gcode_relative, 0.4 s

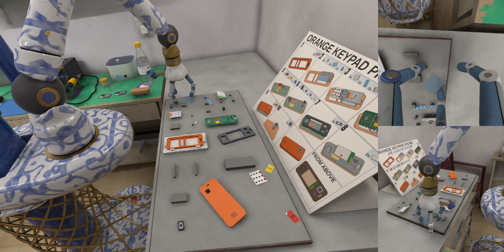R 438 226 33, 4 6 -100, 61 79 7, 73, tips 0 -44 147, 39 23 146, -38 22 147. Base. Camera 373 -513 453, 8 77 -63, 97 -21 -12

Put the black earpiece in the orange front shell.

G91 G1 X-1.8 Y-2.1 Z4.9 A0.0 B0.0 C0.0 S73.4
